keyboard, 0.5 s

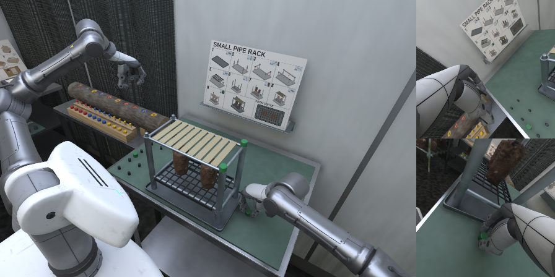R 178 717 524, 0 100 0, -68 0 73, 13, tips 16 35 134, 26 64 136, 6 64 135, -11 43 69. L -283 408 874, 0 100 0, -74 0 -67, 20, tips 16 -25 122, 17 -76 124, 7 -47 80, -11 -43 71. Base. Camera 745, 3 60 80, 100 -4 0

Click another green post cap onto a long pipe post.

R> r6 x13 thumb -1 0 0 index 0 -1 -1 middle 0 -1 -1 ring 0 1 -5
